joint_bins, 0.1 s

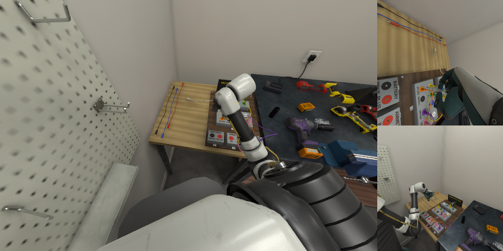R joints 11 30 130 15 -104 -5, 416 -372 206, -3 -39 -92, 98 15 -10, 0, tips 18 35 106, 21 56 108, 6 45 62, -10 43 56, -22 42 51. Torso joints 422. Base. Head -22 53. Camera 61 -32 666, 55 -22 -81, -37 -93 0

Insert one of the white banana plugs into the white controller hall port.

126 132 120 116 135 130 0 128 129 127 128 126 127 128 128 128 128 128 128 128 128 128 128 128 128 128 128 128
